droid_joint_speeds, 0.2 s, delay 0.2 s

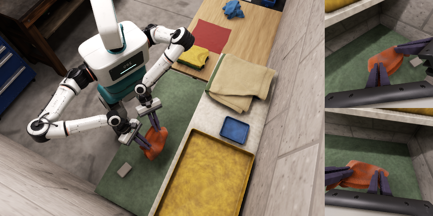R joints 109 56 -112 129 -120 55 -118, 499 -150 238, 59 25 -77, 39 -92 0, 8. L joints 126 0 -119 116 -110 60 -65, 452 -50 236, 62 -11 -77, -17 -99 1, 8. Torso joints 394. Base. Camera 779 -263 1298, -35 27 -90, 62 78 -1

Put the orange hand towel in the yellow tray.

[0.00, 0.00, 0.00, 0.00, 0.00, 0.00, 0.00, 0.96, 0.00, 0.00, 0.00, 0.00, 0.00, 0.00, 0.00, 0.96, 0.000, 0.000, 0.000, 0.23]
